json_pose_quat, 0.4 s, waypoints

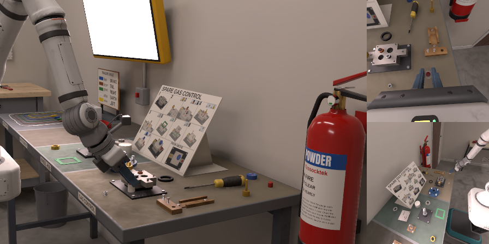R 403 -331 84, 62 -2 -79, -3 -100 0, 17. Camera -104 -1396 465, 52 83 -18, 85 -52 3
{"arm": {"position": [0.403, -0.331, 0.084], "rotation": [0.005, 0.945, -0.015, 0.326], "gripper": 0.017}}

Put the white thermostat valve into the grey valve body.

{"arm": {"position": [0.465, -0.194, 0.109], "rotation": [-0.048, 0.936, 0.130, 0.324], "gripper": 0.000}}
